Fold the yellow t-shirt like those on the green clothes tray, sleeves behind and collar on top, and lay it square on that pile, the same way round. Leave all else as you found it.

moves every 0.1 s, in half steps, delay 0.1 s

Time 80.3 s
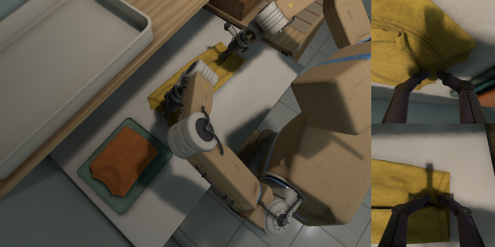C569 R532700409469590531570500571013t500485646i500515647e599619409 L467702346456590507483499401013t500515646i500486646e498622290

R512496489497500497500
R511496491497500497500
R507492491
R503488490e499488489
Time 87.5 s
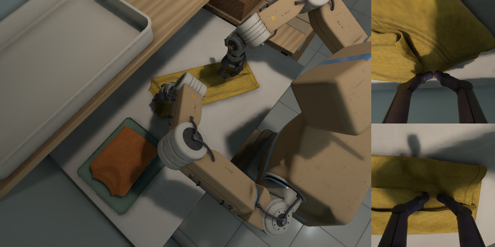C569 R534702382499600506598500522014t500485646i500515647e584622397 L461702364454578542432500426006t500512645i500490645e492625285

R504502493 L501498502502502501500
R503502497498500499500 Li500499500
hold
hold
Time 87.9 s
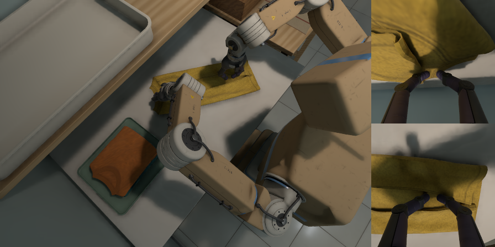C569 R534702381499600505598500520014t500485646i500515647e584622397 L461702365454578543431500428013t500515646i500486646e492625285

R504502495498502499500 L502498501500502500500
R505500491496506499500i500503501 L501500504500506500500
R505500489494508498500 L500502508501508502500
R506500487494510500500 L501500513501510502500
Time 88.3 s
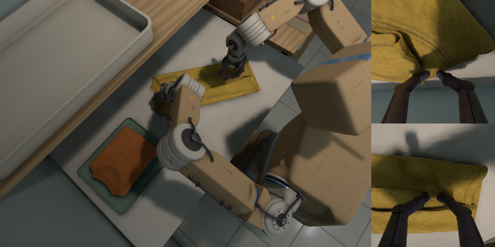C569 R535702380500600503598499517014t500485646i500515647e584623398 L461702366456578545429500430012t500515646i500486646e491626284

R506500485494510500500t500499500 L502500513501512502500
R506500485492512500500 L503498511502512501500i500499501
R507500483490514499500i500502501 L502496513502512501500
R507500481490514499500 L502496513501514502500i500498501
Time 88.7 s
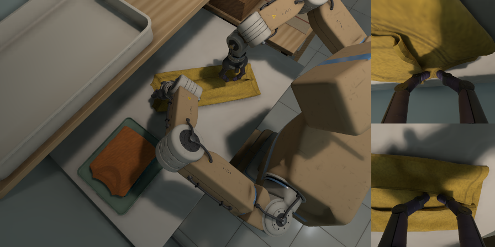C569 R535702377500600498600500509014t500485646i500515647e584624400 L461702369458577549423500436012t500515646i500486646e490627284

R507500481490514499500 L506496516503514503500
R505500481490514499500 L506494516504514501500
R506498479489514501500 L506496516502516501500
R506498479487516501500i500502500 L505498518502516501500
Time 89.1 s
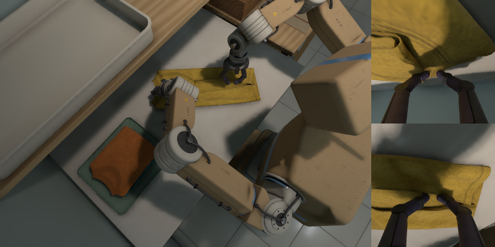C569 R536702373500600491600500499014t500484646i500515647e585626402 L462702373463575555417500444013t500515646i500485647e489628283

R506498479487518501500i500501500 L505498520502516501500i500501500
R504498478487518501500t500501500 L506498523502518501500
R504498480487516502500 L506498523502518501500
R504498478487516502500 L508500523500518500500
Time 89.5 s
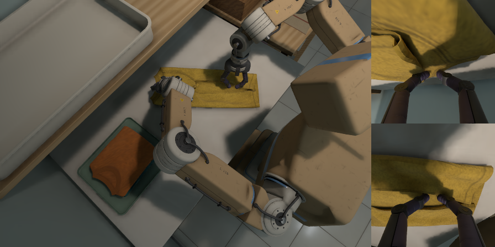C569 R537702369498598482599500486015t500485646i500516647e587629406 L463702378470575560411500455013t500515646i500486647e489630284

R504498478487518502500i500499500 L509500521500518500500i500499500
R502496480487518502500 L509498521500516500500
R500498479487518502500 L511496520502516501500
R500500479486516504500 L512494516502518501500
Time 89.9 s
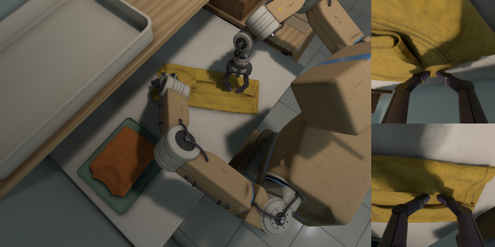C569 R537702364493596474596500473013t500485646i500515647e589633410 L465702383478575563406500467012t500515646i500486646e489632286

R502500480486516504500 L513492514500518500500
R500500479486518504500 L514494516500518500500
R499498481488518505500 L513494518500516500500
R499496481488516507500 L513498518500516500500
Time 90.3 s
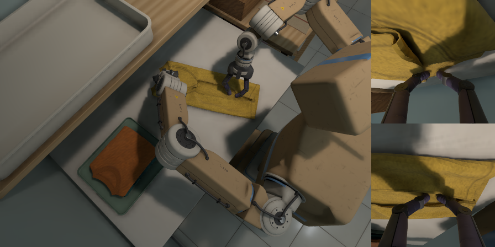C569 R536702360486593466592499461013t500485646i500515647e591637414 L467702387486575565402500480013t500515646i500486646e489634288

R499496481488516507500t500499500 L513498518500516500500
R499498483488514505500 L512500516500516500500
R499498483488514505500 L512498516502516501500
R497498482490514506500 L514498516502514501500
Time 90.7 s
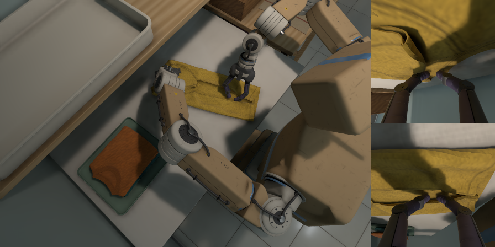C569 R536702356479589461588500452014t500485646i500515647e593641417 L470702391493575566401500490013t500515646i500486646e490635290

R496500484490514506500 L515500515500512500500
R496500484490514507500 L513500514500512500500
R498498487492512506500 L511498512500512500500
R497496489492510506500 L511500512500512500500
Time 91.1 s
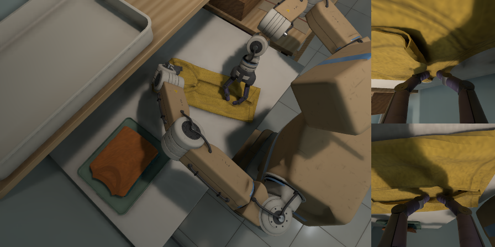C569 R534702353469585456581500442014t500484646i500515647e596645419 L473702395501575567400500501013t500515646i500486646e492638294

R497498489494510507500 L510498507502510501500
R497500489495510505500 L511496505502508501500
R498500491495506503500 L510496503500506500500
hold
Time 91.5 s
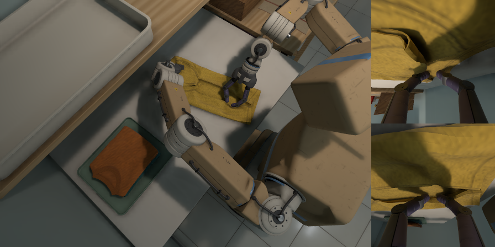C569 R533702351463581455577499436014t500484646i500515647e596648421 L475702397505574567400500508013t500515646i500486646e493640296

hold
L501496496
hold
hold
R501492496499506502500 L501494496
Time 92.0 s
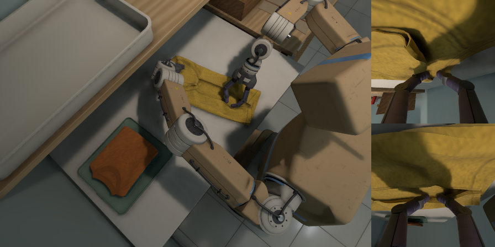C569 R533702351463581455577499436014t500484646i500515647e597648421 L475702397506574566400500509013t500515646i500486646e494640296

R501486498499512504500 L501490496500502500500
R502482499499512504500 L501486496
R500482500498512501500 L502484494500502500500
R498480501498512501500 L500482492500502500500
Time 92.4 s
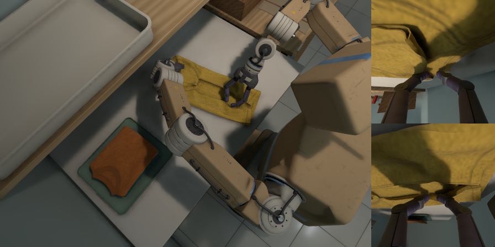C569 R533699351457579457571500430014t500484646i500515647e598647421 L475700397507575566401500510013t500515646i500485646e494639296

R495480505499512502500t500494500i500506500 L498482491500502500500t500506500i500494500
R491480510499512502500t500490500i500510500 L497484489500502500500t500511500i500489500
R488482513499512504500 L498484487500504500500i500490500
R483484516497512503500 L496482484
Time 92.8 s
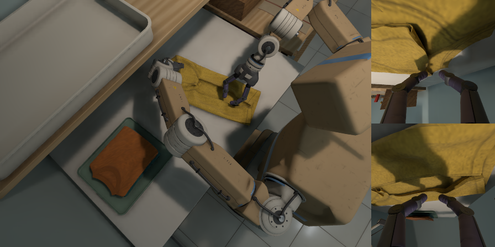C569 R530695353452578460564501423030t500476646i500522647e599645421 L474697395508575566401500512030t500524646i500477647e493637295

R479484521498512501500 L495482482500504500500
R474486526499510502500 L492484477
R471490529499510504500 L493486475500504500500
R465492536499510504500 L491488474502504501500
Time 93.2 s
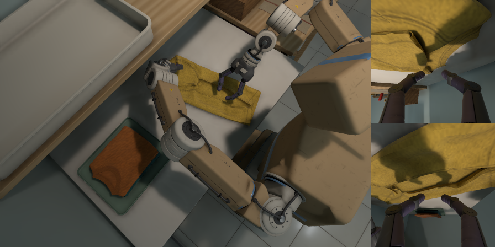C569 R525693359448577463558500419034t500475646i500525647e600645422 L472694391510575566401500515035t500526646i500475647e491635291

R459494540499510502500 L489490472500504500500
R456496544499510502500 L488490470500504500500
R451498548499508502500 L490492470500504500500
R448498552499508502500 L490494470500504500500
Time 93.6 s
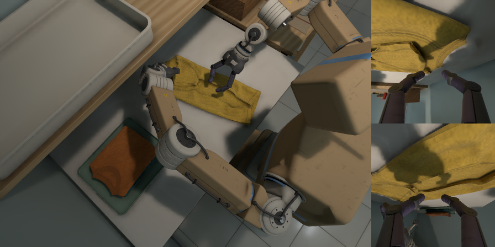C569 R515693369445576466553500415034t500475646i500525647e599646421 L470692385511574566402499517035t500526646i500475647e488633286

R448500552499508502500 L490496470501504498500
R445502553499508502500 L490496470500504500500
R446502551501506504500 L489498472500504500500
R448500550501506504500 L491500474500504500500
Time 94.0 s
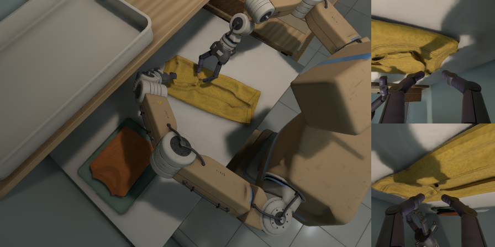C569 R503693381442575468549500413034t500475646i500525647e595647419 L467692379513574566402500520035t500526646i500475647e486632280

R448502550499506502500 L492502477500506500500
R451502546499506502500 L493500479
R454502543 L493502481500504500500
R459500540 L495502482
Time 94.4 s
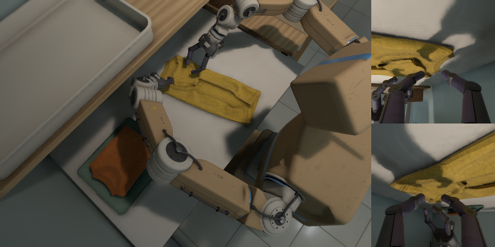C569 R492695392441574469546499411034t500475646i500525647e588647415 L465693375516574565403500523035t500526646i500475647e484632277

R463500535502504501500 L496504484500502500500
R469500529 L499504489500504500500
R474500524 L500504492
R479500521 L502504494
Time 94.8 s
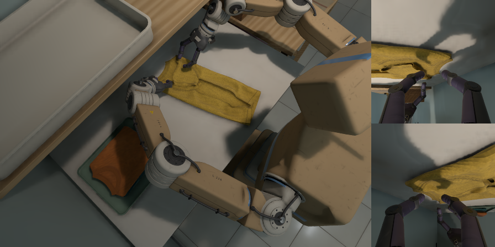C569 R484695399440575470545500410034t500475646i500525647e581645407 L464694373517574565403500526035t500526646i500475647e483633276

R483498516 L501502496500502500500
R488498511 L501502496
R494498507
R499498502 L502498499
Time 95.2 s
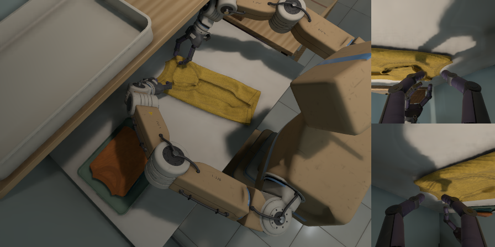C569 R480695402440574470544500410034t500475646i500525647e576644401 L463696373518574565404500526035t500526646i500475647e483634276

hold
hold
hold
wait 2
R509500496 L504496499
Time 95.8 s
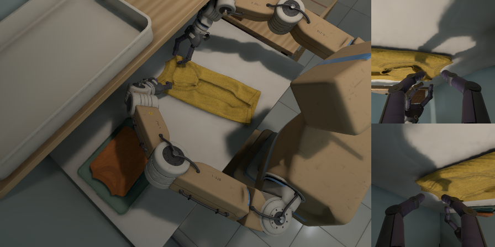C569 R480695402440574471544500410034t500475646i500525647e575644400 L463696373518574565404500526035t500526646i500475647e483634276

hold
R509498496
hold
hold
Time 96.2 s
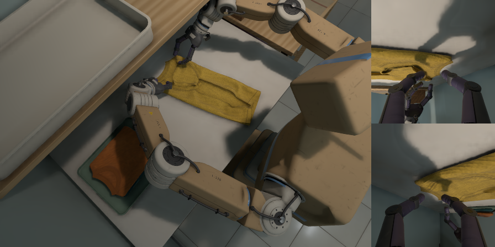C569 R481696402440574471544500410034t500475646i500525647e576645401 L464695373518574565404500526035t500526646i500475647e483634276

R505498497 L502498499
R505500497 L502500499
R505504497 L502504499
R505508497 L502506499
R505508497 L501508498
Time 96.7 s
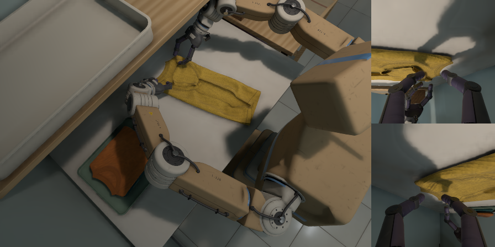C569 R480696402440574471544500410034t500475646i500525647e576645401 L464696373518574565404500526035t500526646i500475647e482634276

R505508497 L501508496498502499500
R507510496 L501508496
R507510496 L502508499
R505510497 L502510499
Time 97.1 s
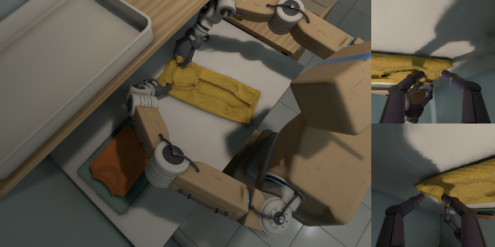C569 R480699402440574471544500410034t500475646i500525647e576647402 L463699372519575564404501527035t500526646i500475647e482636277

R504508499 L503508497
R505506497500498500500 L503506497
hold
R505500495
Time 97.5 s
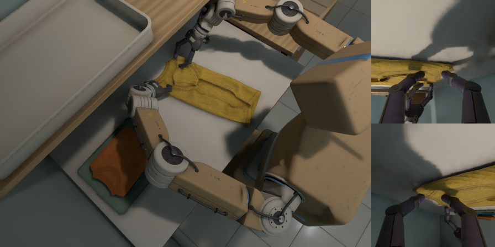C569 R480701402440575470545500411034t500475646i500525647e576648402 L463701372519574564404501527035t500526646i500475647e482637277

hold
hold
hold
R507500498
R507502498
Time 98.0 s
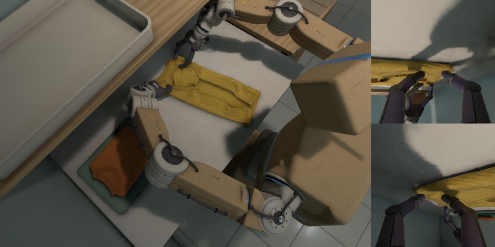C569 R480701402440575470545500411034t500475646i500525647e576648402 L463701372519574564404501527035t500526646i500475647e482637277

R505504497
R505504497
R505504497
R507506498
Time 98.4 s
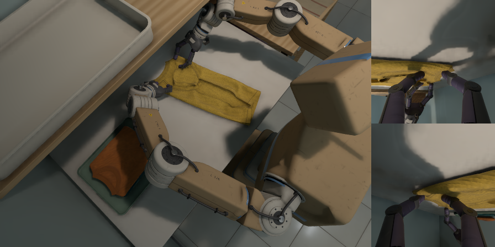C569 R480702402440574470545500411034t500475646i500525647e576649402 L463701372519575564404501527035t500526646i500475647e482637277

hold
Ri500501500
R505506497
Rt500502500i500499500
R507504496500500500500t500504499i500494499
Rt500509497i500486496
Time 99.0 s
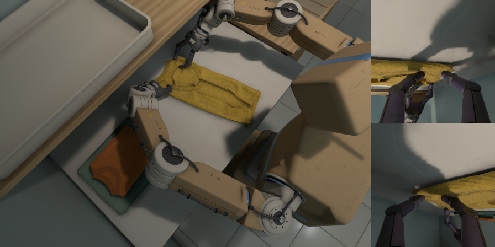C569 R480703402440574470545500411033t500475646i500524646e576649402 L463701372519574564404501527035t500526646i500475647e482637277

R507504496t500517494i500476491
R507502496t500521491i500469486
R507500496t500517493i500476489
R507500496t500510497i500487495
